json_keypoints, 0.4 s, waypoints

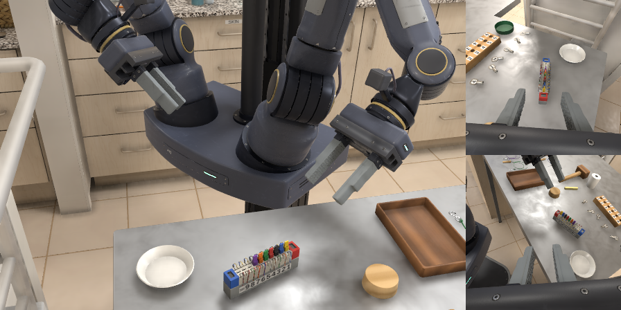R 340 144 207, -20 73 -65, 85 46 26, 26. L 274 403 139, 77 -20 -61, -25 -97 -1, 50. Camera 784 678 557, -62 -56 -55, -68 74 1
{"right": {"points": [363.7, 56.2, 285.0, 320.2, 133.6, 201.0, 359.1, 154.6, 212.7]}, "left": {"points": [181.4, 426.9, 211.8, 264.7, 369.7, 138.3, 282.4, 437.3, 138.9]}}

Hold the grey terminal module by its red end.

{"right": {"points": [422.5, 231.4, 223.8, 360.4, 261.3, 122.9, 390.2, 296.0, 125.3]}, "left": {"points": [222.4, 422.8, 176.7, 288.8, 367.7, 86.2, 308.0, 434.9, 86.3]}}
